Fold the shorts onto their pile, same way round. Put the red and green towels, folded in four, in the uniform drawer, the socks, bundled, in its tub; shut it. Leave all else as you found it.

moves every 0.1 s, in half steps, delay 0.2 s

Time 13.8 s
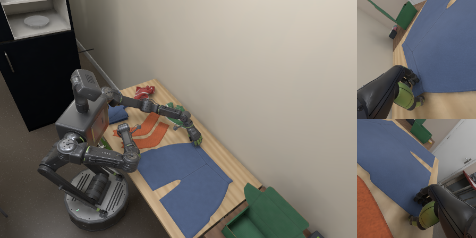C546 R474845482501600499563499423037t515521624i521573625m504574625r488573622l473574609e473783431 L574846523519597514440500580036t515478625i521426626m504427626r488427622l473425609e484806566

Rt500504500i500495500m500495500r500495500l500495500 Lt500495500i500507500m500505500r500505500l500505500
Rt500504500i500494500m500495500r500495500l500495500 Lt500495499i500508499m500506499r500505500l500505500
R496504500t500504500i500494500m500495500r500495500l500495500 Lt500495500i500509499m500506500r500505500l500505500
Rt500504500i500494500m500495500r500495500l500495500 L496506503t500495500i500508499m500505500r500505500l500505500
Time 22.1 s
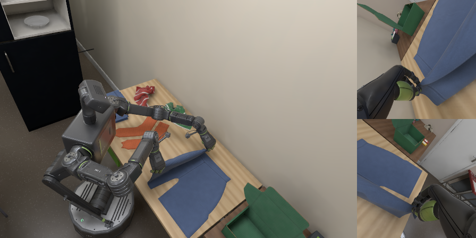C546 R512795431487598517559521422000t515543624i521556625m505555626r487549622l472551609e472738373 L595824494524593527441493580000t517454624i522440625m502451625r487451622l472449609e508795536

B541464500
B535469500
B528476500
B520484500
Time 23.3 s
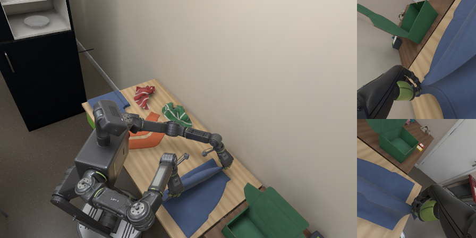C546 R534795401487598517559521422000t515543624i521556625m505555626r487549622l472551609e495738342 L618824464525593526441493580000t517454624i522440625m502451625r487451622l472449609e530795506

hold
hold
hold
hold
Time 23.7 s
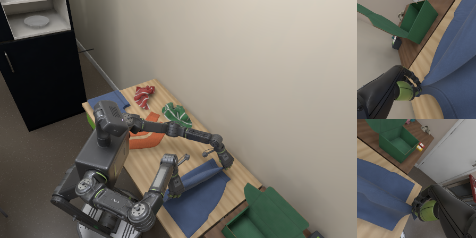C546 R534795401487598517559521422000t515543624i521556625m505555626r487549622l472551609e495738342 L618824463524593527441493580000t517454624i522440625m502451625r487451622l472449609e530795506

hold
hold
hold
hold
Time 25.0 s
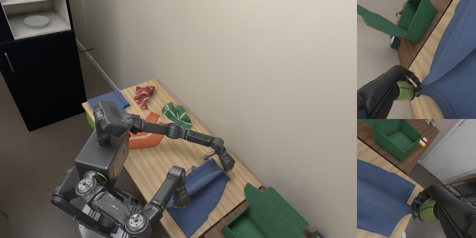C546 R542803391482595524557531424000t515543624i521556625m505555626r487549622l472551609e493745335 L620827461525592530441490580000t517454624i522440625m502451625r487451622l472449609e531794502

R521532466509500504500 L504508491504500497500
R521534466507500503500 L504510491504500500500
R519534469506500505500 L504510491504502500500
R520536472508502506500 L504512491504502500500
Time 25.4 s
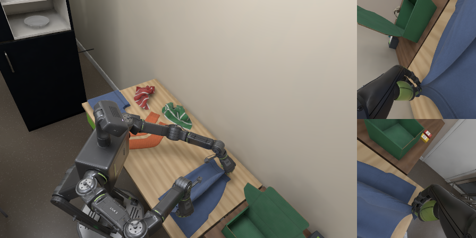C546 R547810383478593530555538426000t515543624i521556625m505555626r487549622l472551609e492751331 L622830459525591533441488579000t517454624i522440625m502451625r487451622l472449609e532794499

R520538472508502506500 L503512493504500500500
R517538473509502504500 L503512493
R515538474509502504500 L503514493504500497500
R516540476506502505500 L502514492505500498500m503511494
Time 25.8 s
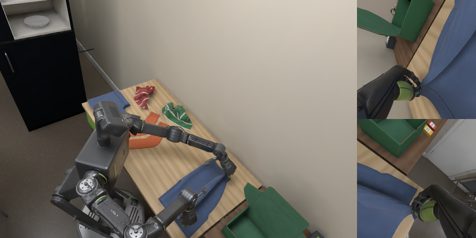C546 R552818377473589536553545428000t515543624i521556625m505555626r487549622l472551609e492757329 L624833457525590535441485580000t517454624i522440625m502451625r487451622l472449609e533793495

R516542476506502505500 L501514494
R515544478509502504500 L503514495503500499500
R512544479509502504500 L503514495504502497500
R511544481506502505500 L501514494504502500500
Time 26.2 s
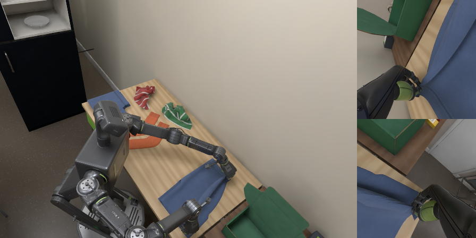C546 R556828372470586542550552430000t515543624i521556625m505555626r487549622l472551609e492763328 L625836455525589538441483579000t517454624i522440625m503451625r487451622l472449609e533793491

R510542483506502505500 L500516496504500500500
R508534488505500503500 L502512496
R504524491504500502500 L499508497
R502512496
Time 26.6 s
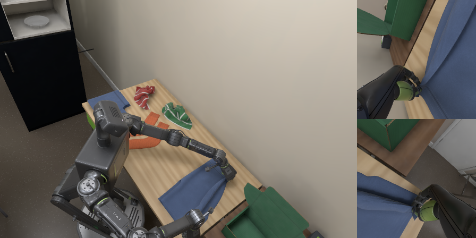C546 R559838368467582547546558433000t515543623i521556625m505555626r487549622l472551609e494770329 L626840454526588540441481579000t517454624i522440625m503451625r487451622l472449609e533793488

hold
L496498503
hold
hold
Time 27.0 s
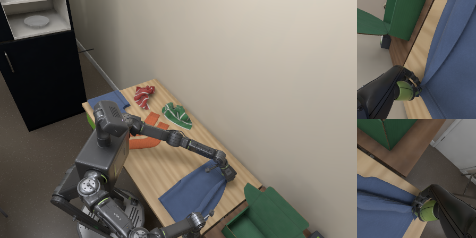C546 R560840368466581548546559434000t515543623i521556625m505555626r487549622l472551609e494772330 L626841453526588540441481579000t517454624i522440625m503451625r487451622l472449609e533793487

hold
L496498503
R497496501 L496498505
hold
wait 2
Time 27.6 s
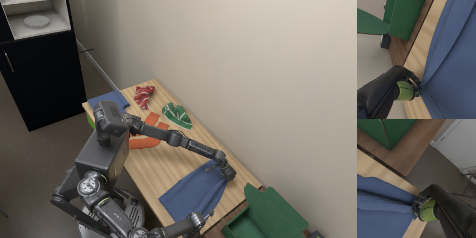C546 R560840368467581548546559434000t515543623i521556625m505555626r487549622l472551609e494772330 L626841454526588540441481579000t517454624i522440625m503451625r487451622l472449609e533793487

Rt505531483i498483492m500491495r500502500l500502500 Lt502470483i498517493m502508495r500497500l500498500
Rt502511494i499496497m499501498r500511501l498509501 Lt500490494i499506497m501496498r499489501l498491501
Rt501486500i500511500m499512499r500517501l499520501 Lt498516500i499493500m501484500r500479500l499481501
Rt502477501i502516500m499516500r500518500l500517500 Lt497525501i500488500m501479501l500483500
Rt501474502i501517501m500517501r501511499l501512499 Lt497528501i500487501m501481500r501490499l501488499
Rt500485501i501509500m500509500r500509499l502507499 Lt499516501i500492501m501489500r500493499l501493499
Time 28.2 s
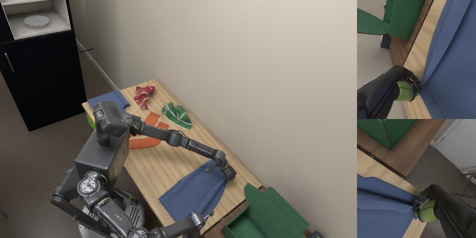C546 R560840368467581548546559434001t514543622i520558625m504558625r487558623l471560610e494772330 L626841454526588540441481579000t518455623i521439624m503445625r487441623l471441610e533794487

Rt500496500i500502500m500503500l501505499 Lt500505500i500498500m500497499r500496500l501494499
Ri500499500m500499500 Lt500499500i500501500
Lm500501500
Rl500501500
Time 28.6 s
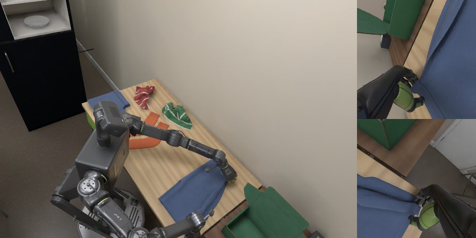C546 R559840368466581548546559433039t515520624i521573625m504574625r487572622l473573609e494772330 L626841454526588540441481579039t515480624i521426626m504427625r487428621l472427609e533793487

hold
hold
hold
hold
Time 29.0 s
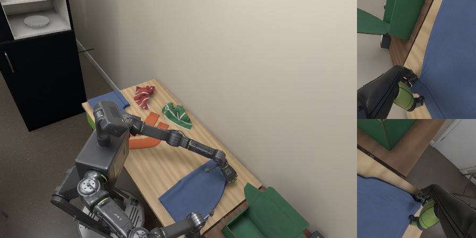C546 R559840368466581548546559434037t515521624i521573625m504573625r487573622l473575609e494772330 L626841454526588540441481579036t515479624i521427625m504427625r487427622l473425609e533793487

hold
hold
hold
hold
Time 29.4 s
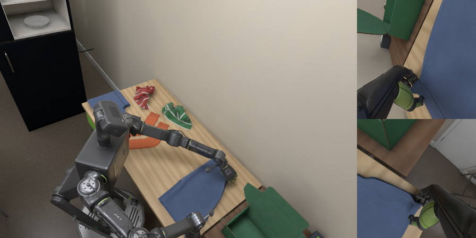C546 R559840368466581548546559434037t515521624i521573625m504573625r487573622l473575609e494772330 L626841454526588540441481579036t515479624i521427625m504427625r487427622l473425609e533793487

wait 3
R502486496498500499500 L498486499
R507472490495500496500 L497474496499500497500
R512456484490500493500 L494462495495500496500
R513444482488500492500 L491454496495500496500
R509442491487494490500 L491448496493496497500
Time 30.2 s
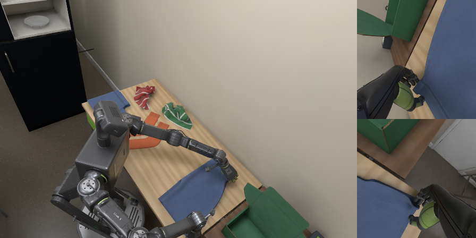C546 R561837366468583546547556432037t515521624i521573625m504573625r487573622l473575609e494771330 L626838453527588540441482579036t515479624i521428625m504427625r487427622l473425609e533793487

R504446497486486487500e495464497 L488448497492490498500
R501452503487480485500 L483452499491486500500
R502454505489478486500 L479454503491486500500
R502456510489476486500 L473458510491486500500
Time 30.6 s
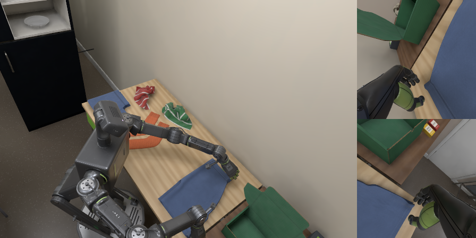C546 R563825364473589536557545431037t515521624i521573625m504573625r487573622l473575609e493763329 L624827452527589536437488577036t515479624i521428625m504427625r487427622l473425609e533792491

R501458512489476486500 L471458511491484500500
R501460512489476486500 L466458515491484500500
R503462512487478485500 L461460517491484500500
R504466515487478485500 L458464520490486502500
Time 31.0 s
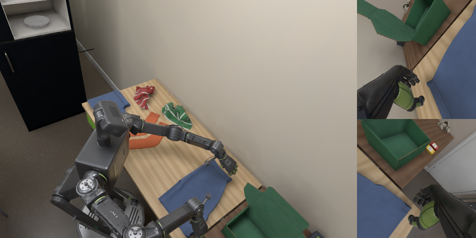C546 R564816365478595523573532439037t515521624i521573625m504573625r487573622l473575609e491758328 L618818453524591533429493570036t515479624i521428625m504427625r487427622l473425609e533793497

R502468519489476486500 L454464523490486502500e492502536
R502472519489476486500 L451466525493484501500e490502540
R502476519489480486500 L451470525493486501500
R499484517492484489500 L458478522495490502500
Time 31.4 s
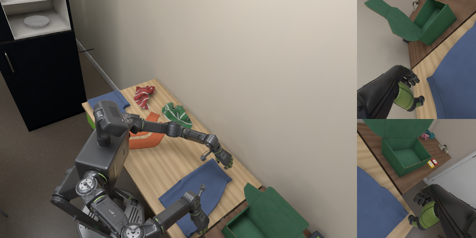C546 R565809368486598511585518451037t515521624i521573625m504573625r487573622l473575609e490754327 L609810458520594529421498561036t515479624i521428625m504427625r487427622l473425609e531794505

R500490513494488493500 L468484516495492502500
R499494506 L483492508
L495496502
R498498499
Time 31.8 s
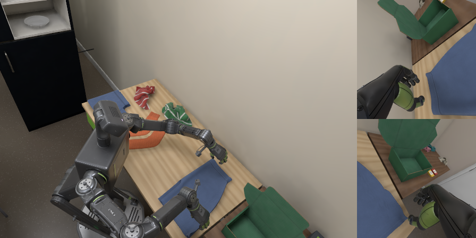C546 R566807371492600504591509460037t515521624i521573625m504573625r487573622l473575609e489752327 L601807462517595526417500555036t515479624i521428625m504427625r487427622l473425609e528796512

hold
hold
hold
B500498502
B500493510
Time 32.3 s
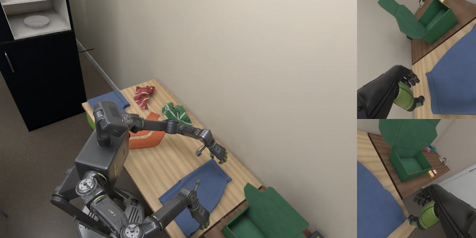C546 R566807371492600504591509460037t515521624i521573625m504573625r487573622l473575609e489752328 L601807462517595526417500555036t515479624i521428625m504427625r487427622l473425609e528796513

B500485521
B501476532
B501468541
B501461550
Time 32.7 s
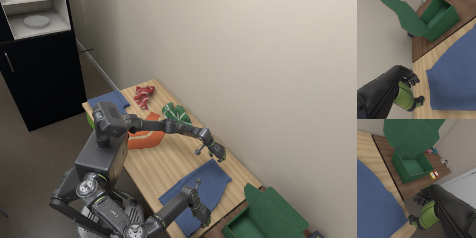C546 R568806373492600503593509464037t515521624i521573625m504573625r487573622l473575609e492752326 L599807466516595526414500551036t515479624i521428625m504427625r487427622l473425609e525796512

B502456558
B503451565
B503447571
B504444575
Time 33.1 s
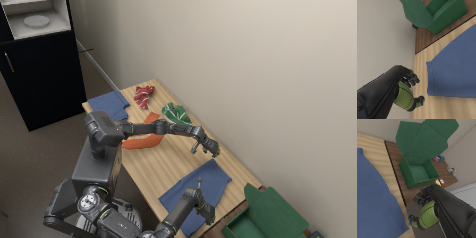C546 R574806377491600502597509479037t515521624i521573625m504573625r487573622l473575609e505752319 L589806473511595529407500537036t515479624i521428625m504427625r487427622l473425609e511796508

B504442577
B504441578
B504441577
B504443575
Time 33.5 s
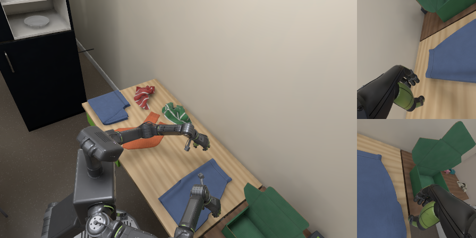C546 R581807386491600500600509502037t515521624i521573625m504573625r487573622l473575609e527752314 L574807483504595531401500515036t515479624i521428625m504427625r487427622l473425609e490796499

B503447571
B503451566
B502455560
B502461552
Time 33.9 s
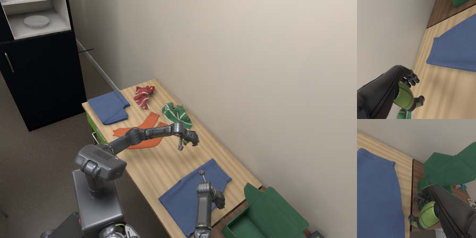C546 R587807395491600498596509525037t515521624i521573625m504573625r487573622l473575609e551752314 L558806488497595531400500492036t515479624i521428625m504427625r487427622l473425609e471796485

B501468543
B501475533
B500482523
B500491512
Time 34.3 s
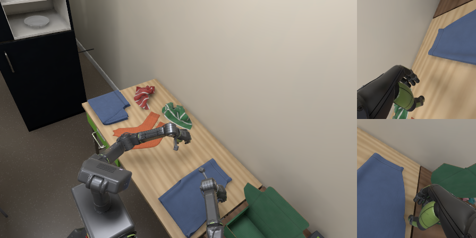C546 R589807402492600497592509539037t515521624i521573625m504573625r487573622l473575609e567752317 L546806490493595530403500477036t515479624i521428625m504427625r487427622l473425609e460796473

hold
hold
hold
hold
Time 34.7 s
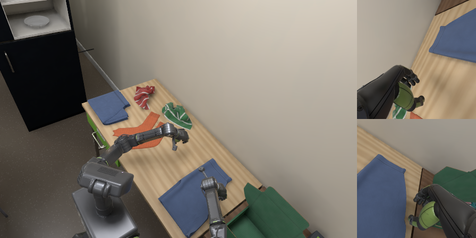C546 R589807404492600496590509542037t515521624i521573625m504573625r487573622l473575609e571752318 L544806490492595530403500474036t515479624i521428625m504427625r487427622l473425609e458796469

hold
R501498498500496500500t500494500i500506500m500507500r500506500l500506500 L507498481498500499500t500506500i500494500m500494500r500493500l500494500
R500498500501492498500t500487500i500513500m500513500r500513500l500513500 L512498466496500498500t500513500i500487500m500487500r500487500l500487500
R500502500501488498500t500488500 L520500448494498499500
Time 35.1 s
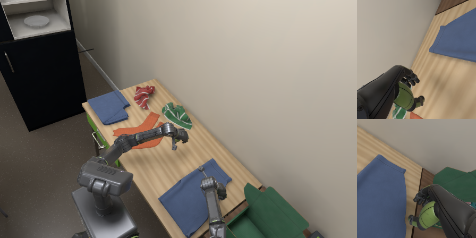C546 R589807404492600496590509542037t515521624i521573625m504573625r487573622l473575609e571752318 L544807490492595530403500474036t515479624i521428625m504427625r487427622l473424609e458796469

R500504500501484498500 L527504433490498498500
R502508501504482497500 L530506428490500498500l500499500
R502512501504482497500 L527512429490498498500
R501516503504480497500 L526516430488498497500
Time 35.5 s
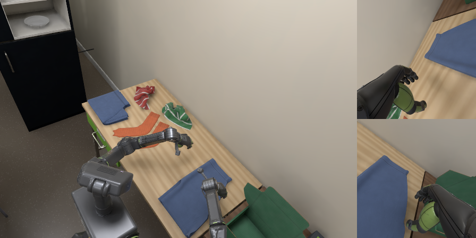C546 R590807405494600496585507551062t515508624i521585625m504585625r487586622l472588609e571753316 L549808478493597524404500473061t515491624i521415625m504415625r487415622l472412609e463797466

R501520503502480496500 L525520432486498496500
R499528502502478496500 L524526434486498496500
R499534502504476497500 L523532438485498495500
R499540502504474497500 L519540440485498495500
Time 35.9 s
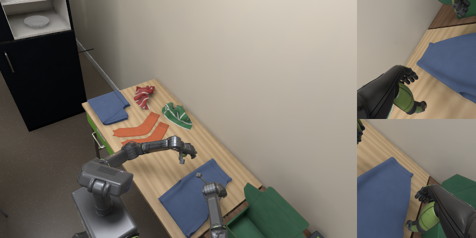C546 R590812405497600497577504564063t515508624i521585625m504585625r487586622l472588609e572756314 L555812462495599515404500472062t515492624i521415625m504415625r487414622l472412609e469801461

R496548503504472497500 L515546445485498495500
R496556503504474497500 L510556456486500496500
R495560502502478496500 L504560469491500496500
R495552502501484498500 L501554478
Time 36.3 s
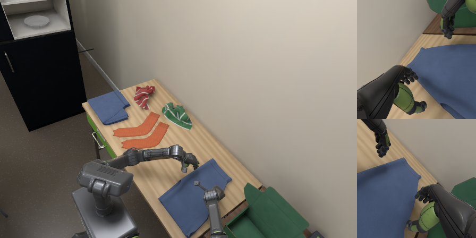C546 R590822406499600499562501578063t515508624i521585625m504585625r487586622l473588609e573762311 L560822449499600503405500470062t515492624i521415625m504415625r487414622l472412609e471808455

R495538502500492500500 L499540488498500499500
R497520501 L497520496
hold
R498498499501500498500
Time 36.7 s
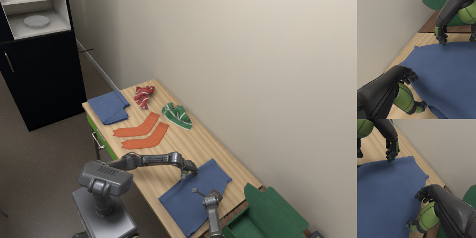C546 R590833407500600500554501584063t515508624i521585625m504585625r487586622l473588609e573768311 L561833445500600500405500470062t515492624i521415625m504415625r487414622l472412609e469815452

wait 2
L498498499
hold
R496496500
R495496502
hold
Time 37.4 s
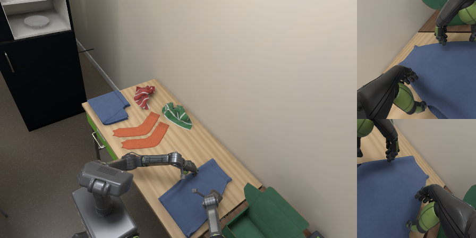C546 R590833407500600500554500584063t515508624i521585625m504585625r487586622l473588609e573768311 L561833445500600500405500470062t515492624i521415625m504415625r487414622l472412609e469815452

hold
hold
R498504499 L501504498
R501512498 L502512496500498500500
R502520496 L502520496500496500500
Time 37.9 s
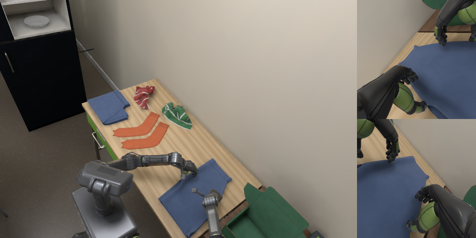C546 R590833407500600500554500584063t515508624i521585625m504585625r487586622l473588609e573768311 L561833445500600500405500470062t515492624i521415625m504415625r487414622l472412609e469815451

R502524496500502500500 L504524495
R502526496 L505526494501496498500
R502528496 L503526493
R502522496 L503522495500498500500
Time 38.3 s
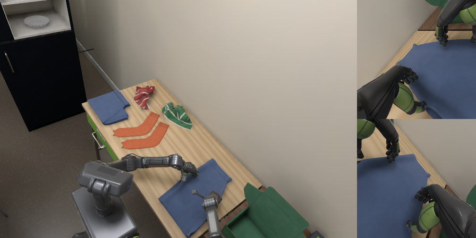C546 R591837407500600500554500584063t515508624i521585625m504585625r487586622l473588609e573771311 L562837444500600500405500468062t515492624i521415625m504415625r487414622l472412609e469817450

R499514497 L502514496
R498506499 L501506498
L498500499
hold
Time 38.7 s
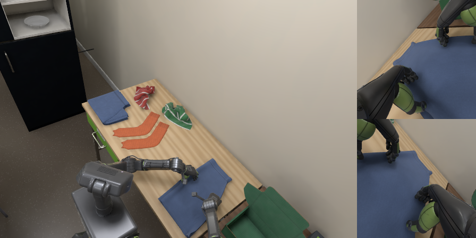C546 R591842406500600500555500584063t515508624i521585625m504585625r487586622l473588609e573773312 L563842443500600500406500467062t515492624i521415625m504415625r487414622l472412609e469819448

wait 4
L497498501
hold
hold
hold
R498500499
R498502499 L498502499
R498506499 L498504499
